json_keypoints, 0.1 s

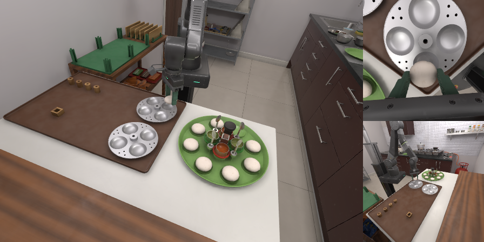R 413 -70 63, 0 0 -100, -87 -49 0, 53. Base. Camera 1092 -43 552, -74 4 -67, -4 99 10
{"arm": {"points": [412.8, -69.7, 183.2, 444.2, -51.6, 63.1, 381.0, -87.5, 63.2]}, "base": [0.0, 0.0, 0.000]}

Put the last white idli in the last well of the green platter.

{"arm": {"points": [426.4, -31.3, 200.8, 456.0, -11.8, 80.7, 396.2, -50.4, 80.8]}}
